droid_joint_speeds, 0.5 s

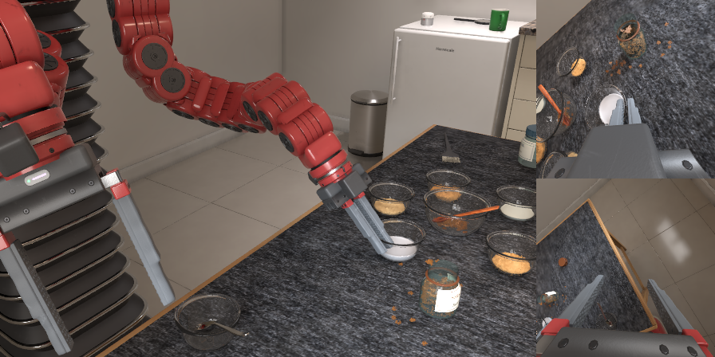R joints -13 22 35 17 53 -39 -157, 683 -357 1007, 43 6 -90, -53 -79 -30, 80. L joints -24 6 29 26 36 -29 9, 688 165 816, 63 10 -77, -27 -90 -34, 7. Torso joints 632. Camera 1006 -560 1296, -55 72 -42, 79 61 -1

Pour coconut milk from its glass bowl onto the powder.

[0.00, 0.00, 0.00, 0.00, 0.00, 0.00, 0.00, 0.00, 0.15, 0.07, -0.01, 0.06, 0.11, -0.11, -0.03, 1.00, 0.000]
